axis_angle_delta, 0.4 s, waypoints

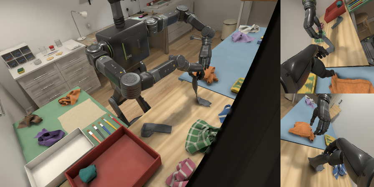R 402 193 987, 8 19 -98, 36 91 20, 0, tips 16 44 121, 22 59 125, 4 57 124, -13 55 122, -28 57 110. L 347 350 968, 3 -7 -100, -40 91 -7, 60, tips 15 -9 124, 21 -84 125, 4 -84 125, -13 -85 122, -28 -87 109. Base. Camera 843 -561 1619, -63 44 -64, 68 72 -17

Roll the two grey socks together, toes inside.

right position: -0.9 -4.2 -3.8; rotation: -0.69 0.21 0.69 9.2; thumb: 0.0 0.6 -0.3; index: -0.1 -0.6 -0.2; middle: 0.0 -0.1 -0.1; ring: 0.0 0.0 0.0; little: 0.0 0.0 0.0
left position: 0.0 0.0 0.0; thumb: 0.0 0.0 0.0; index: 0.0 0.0 0.0; middle: 0.0 0.0 0.0; ring: 0.0 0.0 0.0; little: 0.0 0.0 0.0
base: 0.0 0.0 0.0
